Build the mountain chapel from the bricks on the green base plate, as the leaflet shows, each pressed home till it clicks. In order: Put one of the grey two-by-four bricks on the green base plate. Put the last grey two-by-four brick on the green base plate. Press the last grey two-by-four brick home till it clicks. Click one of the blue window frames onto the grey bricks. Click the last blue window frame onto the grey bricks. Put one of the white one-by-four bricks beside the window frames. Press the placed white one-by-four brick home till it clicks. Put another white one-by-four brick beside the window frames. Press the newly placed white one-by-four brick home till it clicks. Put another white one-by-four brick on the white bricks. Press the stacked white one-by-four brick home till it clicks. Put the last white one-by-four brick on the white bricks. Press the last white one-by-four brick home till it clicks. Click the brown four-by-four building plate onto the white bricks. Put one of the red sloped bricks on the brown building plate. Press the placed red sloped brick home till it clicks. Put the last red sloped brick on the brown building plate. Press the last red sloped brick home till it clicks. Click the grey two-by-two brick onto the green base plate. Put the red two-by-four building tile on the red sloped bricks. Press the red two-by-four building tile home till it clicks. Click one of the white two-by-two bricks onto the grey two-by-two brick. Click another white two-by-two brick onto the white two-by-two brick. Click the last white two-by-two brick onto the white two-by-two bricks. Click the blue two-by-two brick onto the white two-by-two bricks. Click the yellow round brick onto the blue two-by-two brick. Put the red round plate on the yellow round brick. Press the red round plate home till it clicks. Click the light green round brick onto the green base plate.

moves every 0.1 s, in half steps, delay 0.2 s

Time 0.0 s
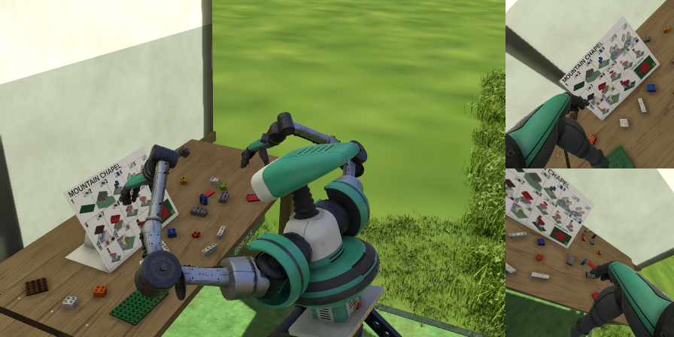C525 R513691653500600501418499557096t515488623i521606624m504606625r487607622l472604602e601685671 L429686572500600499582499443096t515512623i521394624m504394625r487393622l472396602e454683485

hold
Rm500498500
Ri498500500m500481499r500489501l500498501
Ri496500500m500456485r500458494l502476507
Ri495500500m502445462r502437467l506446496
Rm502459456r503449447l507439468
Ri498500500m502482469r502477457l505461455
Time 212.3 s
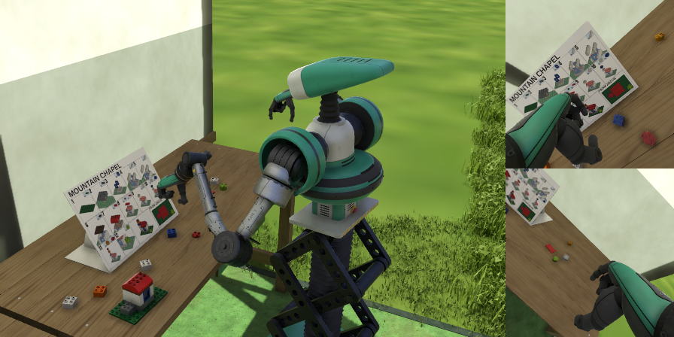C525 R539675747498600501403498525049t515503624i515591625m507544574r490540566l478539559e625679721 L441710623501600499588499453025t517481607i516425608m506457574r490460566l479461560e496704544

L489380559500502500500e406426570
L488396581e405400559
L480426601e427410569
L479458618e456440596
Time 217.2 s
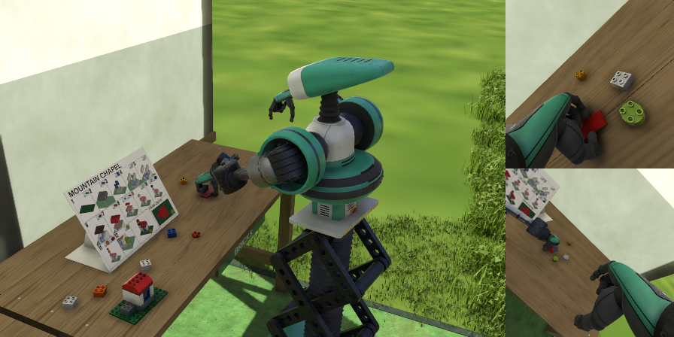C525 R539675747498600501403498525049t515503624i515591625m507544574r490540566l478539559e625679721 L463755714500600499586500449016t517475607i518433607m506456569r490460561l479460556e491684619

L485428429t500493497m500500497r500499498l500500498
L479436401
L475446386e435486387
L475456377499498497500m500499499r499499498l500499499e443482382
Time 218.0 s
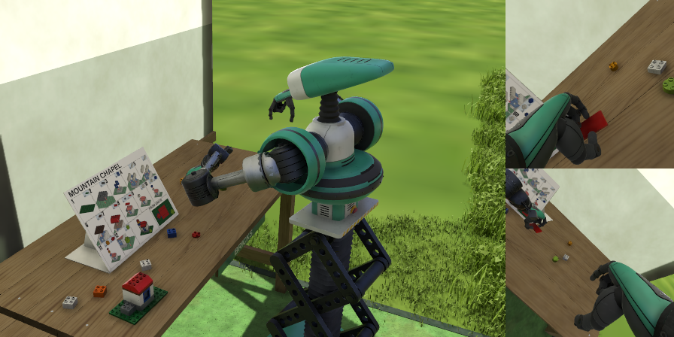C525 R539675747498600500403498525049t515503624i515591625m507544574r490540566l478539559e625680721 L456734683500600500587500450016t517475607i517433608m506456563r490458556l479459552e468678585

L474466374498498499500
L474466374
L473468376
L476474384
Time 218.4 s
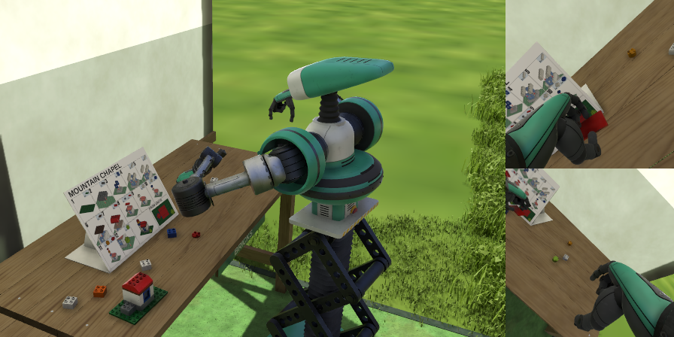C525 R539675747498600500403498525049t515503624i515591625m507544574r490540566l478539559e625680721 L451727661499600500587501450016t517475607i517433608m506455563r490458556l478459551e465672560

L479482397499498497500
L484500423
L488514450
L494514475
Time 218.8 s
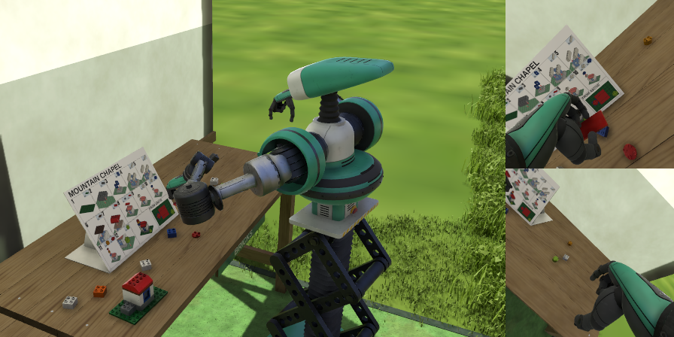C525 R539675747498600500403498525049t515503624i515591625m507544574r490540566l478539559e625679721 L446721637500600500587500451016t517475607i517433608m506455563r490458556l478459551e471663537

hold
hold
L500500500
hold
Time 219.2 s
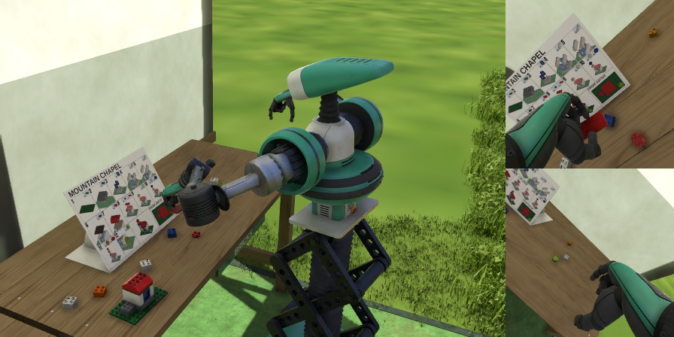C525 R539675747498600500403498525049t515503624i515591625m507544574r490540566l478539559e625679721 L444723627501600500588499452016t517475607i517433608m506455563r490458556l478459551e474660531

hold
Le504516500
Le510532498
Le512538499
L500500500499500502500e512538499
Lt499493496m500499499r500499500e513540500
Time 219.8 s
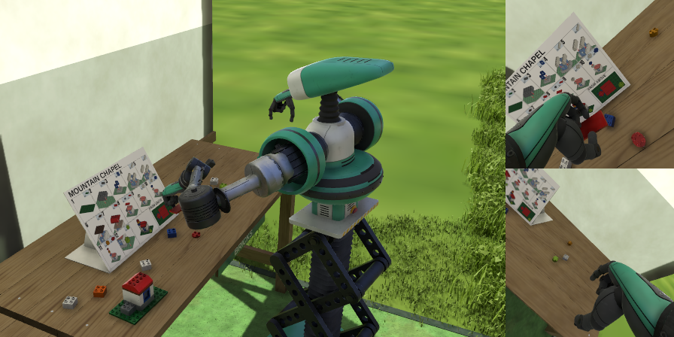C525 R539675747498600500403498525049t515503624i515591625m507544574r490540566l478539559e625679721 L444723627501600499588499452016t517475607i517433608m506455563r490458556l478459551e475663531

Le516544503
L500498500e519548502
Le522552506
Le527560508
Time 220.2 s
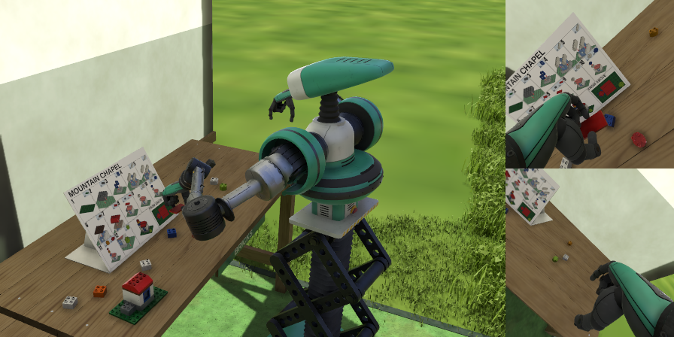C525 R539675747498600500403498525049t515503624i515591625m507544574r490540566l478539559e625679721 L444723627500600499588499452016t517475607i517433608m506455563r490458556l478459551e478672531

L499498502e532566513
Le537572520
Le542574524
Le547576531
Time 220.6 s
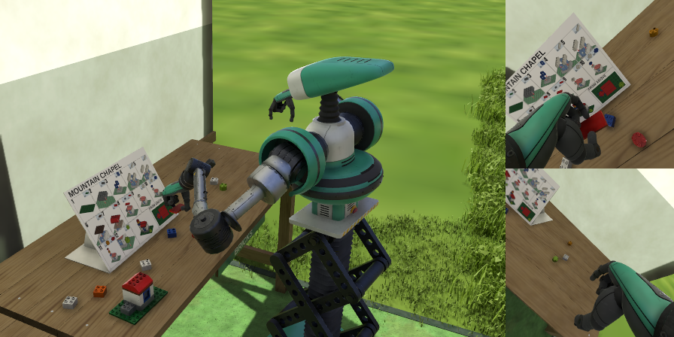C525 R539675747498600500403498525049t515503624i515591625m507544574r490540566l478539559e625679721 L444723627500600499588499452016t517475607i517433608m506454562r490457556l478459551e483683532

L500500500e549574537
Le535550528
L500500500
hold
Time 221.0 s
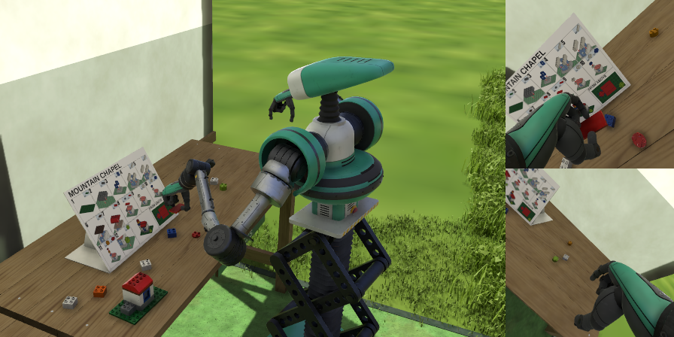C525 R539675747498600500403498525049t515503624i515591625m507544574r490540566l478539559e625679721 L444723627501600499588499452016t517475607i517433608m506454562r490457556l478459551e492698538

hold
L498498495
L495498473
L488500446
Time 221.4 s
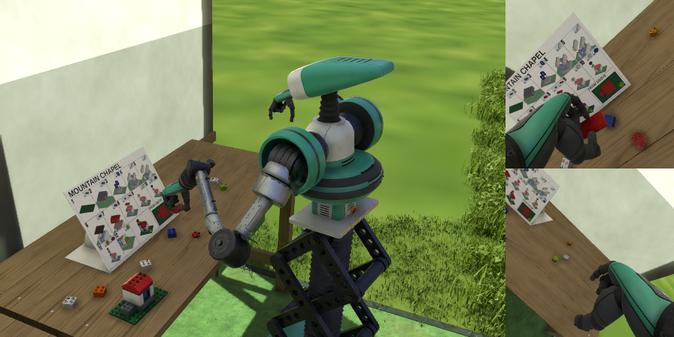C525 R539675747498600501403498525049t515503624i515591625m507544574r490540566l478539559e625679721 L444723627501600499588499452016t517475607i517433608m506454562r490457556l478459551e494701540

L482500412
L477500387
L476500375500498500500e568472422
L474500370e578484440
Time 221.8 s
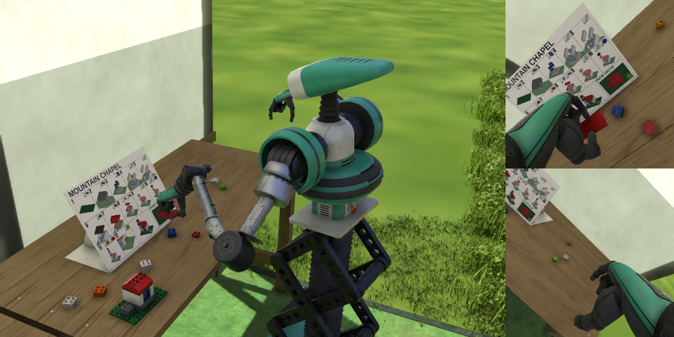C525 R539675747498600500403498525049t515503624i515591625m507544574r490540566l478539559e625679721 L441723614500600499588499452016t517475607i517433608m506454562r490457556l478459551e497697531

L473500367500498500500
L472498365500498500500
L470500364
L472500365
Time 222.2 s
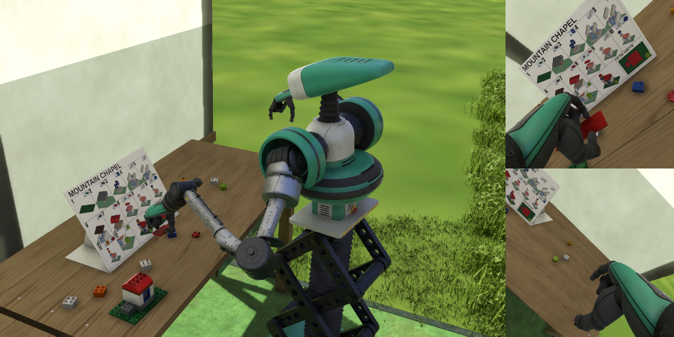C525 R539675747498600500403498525049t515503624i515591625m507544574r490540566l478539559e625679721 L436723587501600500588499453016t517475607i517433608m506454562r490457556l478459551e512693518

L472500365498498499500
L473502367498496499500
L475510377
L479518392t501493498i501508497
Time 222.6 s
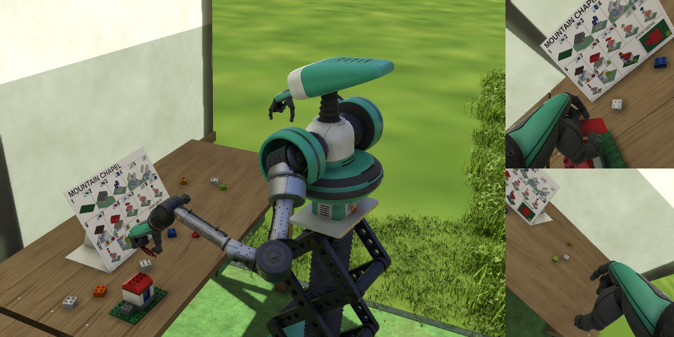C525 R539675747498600500403498525049t515503624i515591625m507544574r490540566l478539559e625679721 L430723560501600500589499454016t517475607i517433608m506454562r490457556l478459551e524692514

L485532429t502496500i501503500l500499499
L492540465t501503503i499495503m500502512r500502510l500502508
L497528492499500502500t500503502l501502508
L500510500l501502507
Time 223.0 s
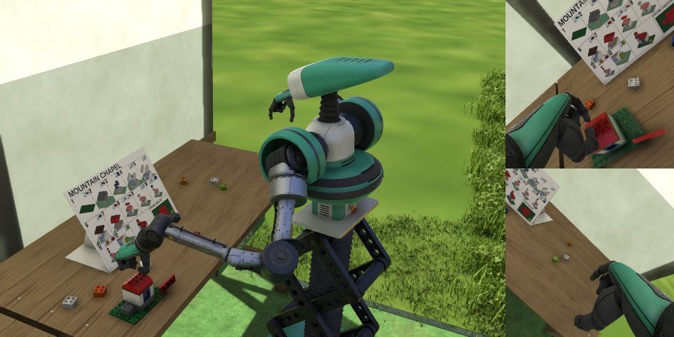C525 R539675746498600500403498525049t515503624i515591625m507544574r490540566l478539559e625679721 L426728541502600500589499455003t518466604i519443605m506455563r490458556l478458551e527692513

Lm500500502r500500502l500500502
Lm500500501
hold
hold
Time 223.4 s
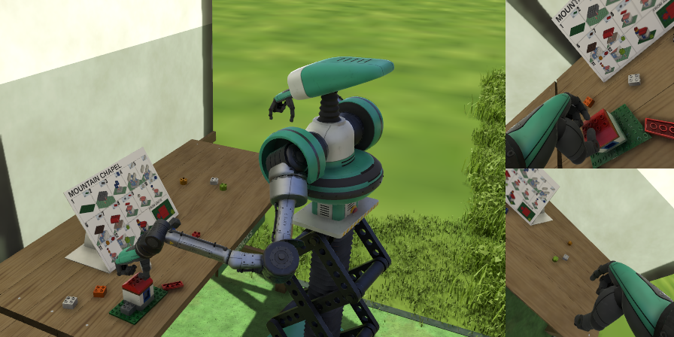C525 R539675747498600500403498525049t515503624i515591625m507544574r490540566l478539559e625679721 L426730540501600500589499455008t517470606i518437608m506457574r490459566l479461559e528693514

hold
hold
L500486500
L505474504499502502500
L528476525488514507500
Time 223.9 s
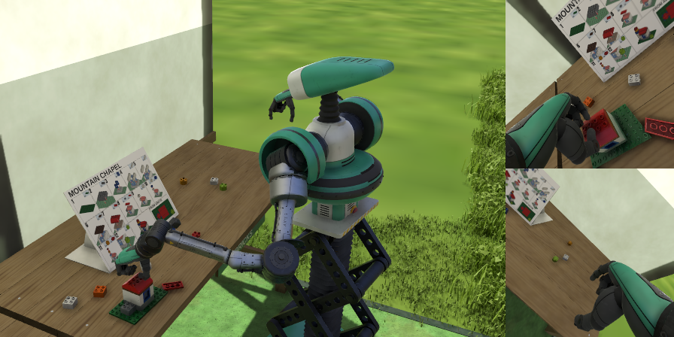C525 R539675747498600500403498525049t515503624i515591625m507544574r490540566l478539559e625679721 L426730540501600500589499455008t517470606i518437608m506457574r490460566l478461559e528693514

L557492547477528516500t500503500i500497500
L571510561466540526500t499509502i499491500
L573526560462548533500t499510501i499490500
L569538555464552538500t499507500
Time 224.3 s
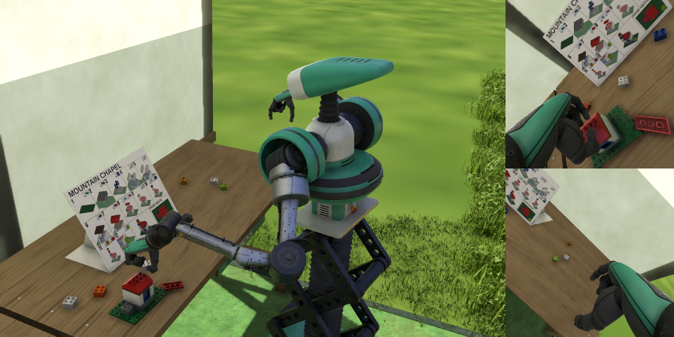C525 R539675747498600501403498525049t515503624i515591625m507544574r490540566l478539559e625679721 L433727546492599490582500443011t517471606i518435608m506457574r490460566l478461559e533692513

L564546551467554542500
L561558545469552545500
L556568540477550544500
L539570525486536533500
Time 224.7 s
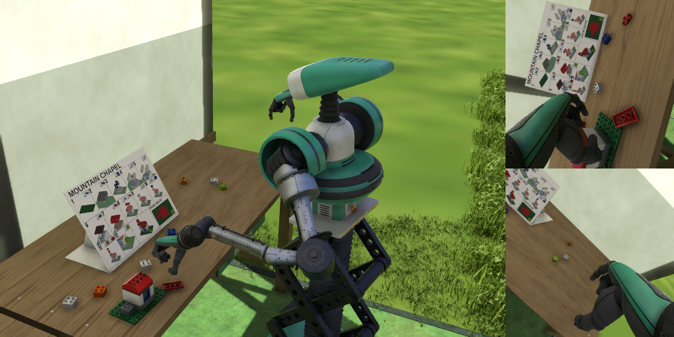C525 R539675747498600501403498525049t515503624i515591625m507544574r490540566l478539559e625679721 L445734557458587474556502417024t516480607i517426608m506457574r490460566l478461559e551690514

L519564511493520519500
L505540503497508507500
L500516500
hold
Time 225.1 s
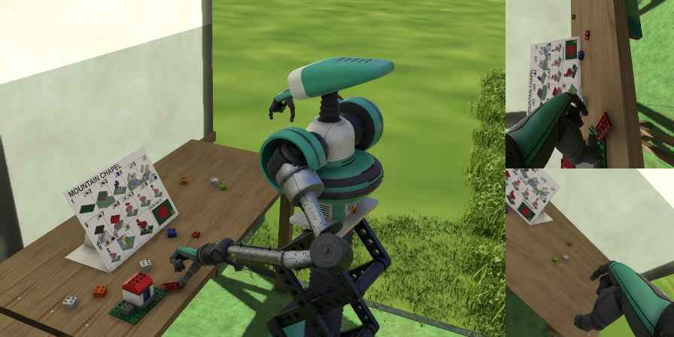C525 R539675747498600500403498525049t515503624i515591625m507544574r490540566l478539559e625679721 L452746561437574478536503407024t516480606i517426608m506457574r490460566l478461559e561685514

hold
L500508500
L498518499502500501500
L498524499
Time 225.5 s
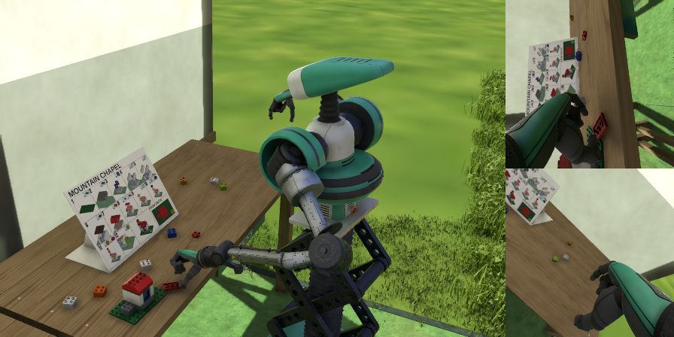C525 R539675747498600500403498525049t515503624i515591625m507544574r490540566l478539559e625679721 L452748561436574478535502406024t516480606i517426608m506457574r490460566l478461559e561685514

L500522500
L500518500
L500514500t500497500i500503500
L500510500t501491500i501509500
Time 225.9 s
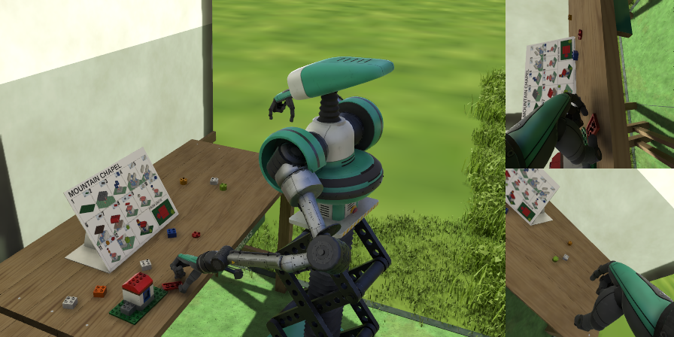C525 R539675747498600500403498525049t515503624i515591625m507544574r490540566l478539559e625679721 L452753561436574479535503406024t516480606i517426608m506457574r490460566l478461559e560686514

Lt500497500i500502499
Lt500497499i500503499m500500498r500500499l501500499
L500500500t501495498i501504498m500500497r500500497l501500497
Lt501493498i501507498m500500497
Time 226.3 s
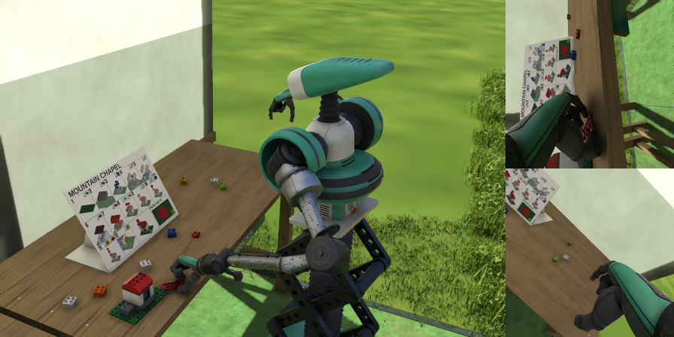C525 R539675747498600500403498525049t515503624i515591625m507544574r490540566l478539559e625679721 L452754561436574479535503406017t517475607i517430608m506457574r490460566l478461559e559687515

Lt501493498i501507498m500500497r500500497
Lm500500497r500500497l500500498
Lt501492498m500500497l501500498
Li501507497m500500497r500500497l501499498
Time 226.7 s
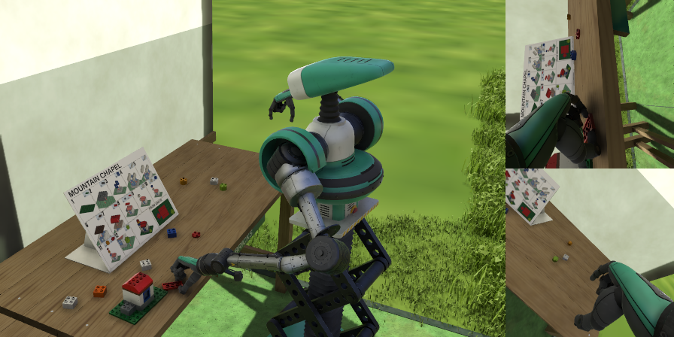C525 R539675747498600500403498525049t515503624i515591625m507544574r490540566l478539559e625679721 L452754561436574479535503406015t517474606i517432607m506457571r490460563l479461557e559687515

Lm500500497l500499498
Lt500494498i501506498
Lt500498499i500502499m500500501r500500501l500501500
Lt500501500i500499500m500500502l500501501
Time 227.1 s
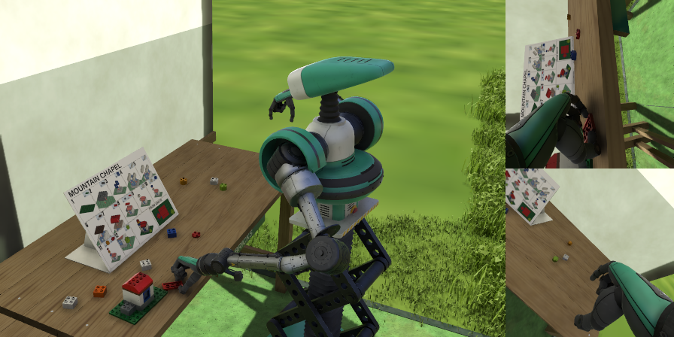C525 R539675747498600500403498525049t515503624i515591625m507544574r490540566l478539559e625679721 L452754561436574479535503406015t517474607i517432607m506457567r490460559l479460554e559687515

Lt500502500
Lt500502500i500498500
Lt500502500i500498500
Lt500502500
hold
L500500500498500499500
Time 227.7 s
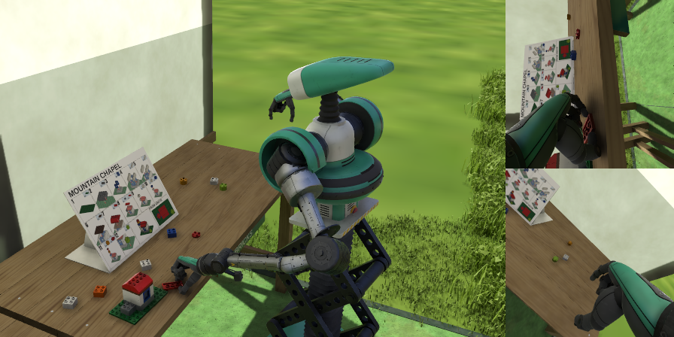C525 R539675747498600500403498525049t515503624i515591625m507544574r490540566l478539559e625679721 L452754561436574479535503406019t517477606i517429607m506457568r490460561l478461554e559687515

L500500500493500497500
L501500498487500494500
Ll501500501
L500500500496500500500m500500503r500500502l501500502
L500500500m500500504r500499503l501501502
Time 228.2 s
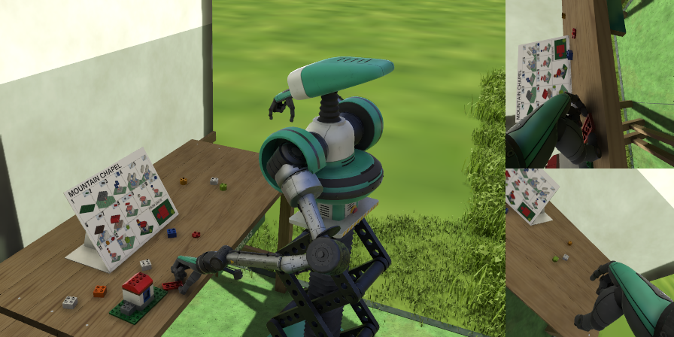C525 R539675747498600501403498525049t515503624i515591625m507544574r490540566l478539559e625679721 L452755561437574475535498406020t517477606i517429607m506457568r490460561l478461554e559689516

Lr500500502l500500502
Lm500500502r500500502l500500502
Lt500497500i500502500m500500503r500500503l500500503
Lt500495500i500504500m500500502
Li500505500
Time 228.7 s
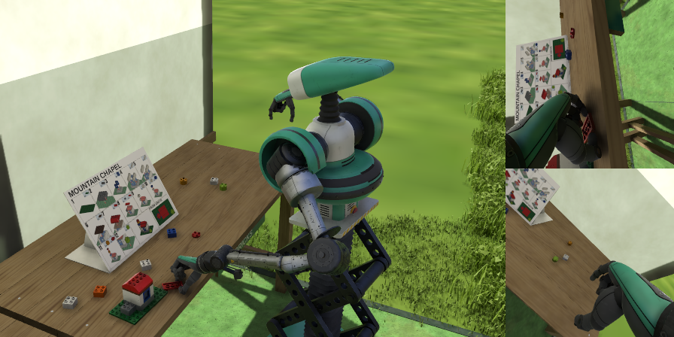C525 R539675747498600501403498525049t515503624i515591625m507544574r490540566l478539559e625679721 L452755561437574474535496406020t517477606i517429607m506457572r490460563l479461557e560689517

Lt500499500i500500501
Lt500499499i500502499m500500499r500500499
Lt501496498i501505498m500500497r500500497l500500498
Lt501494498i501507497l501500497
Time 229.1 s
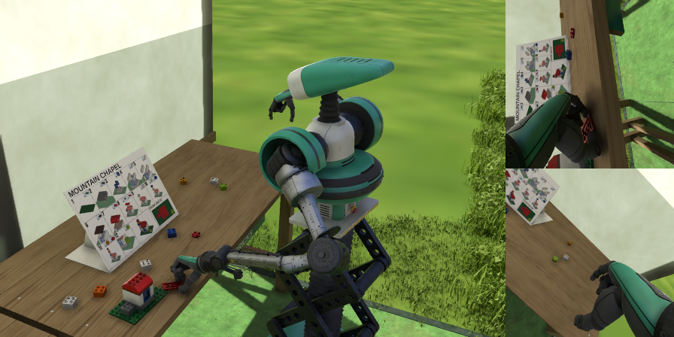C525 R539675747498600500403498525049t515503624i515591625m507544574r490540566l478539559e625679721 L452755561437573474535496406016t517475607i517431608m506457574r490459566l479461560e560689517

Lm500500497r500500497
Lt500493498m500500497r500500497l501499497
Lt500496499i500504499m500500497
Lt500497499i500503499m500500497r500500497l500500498
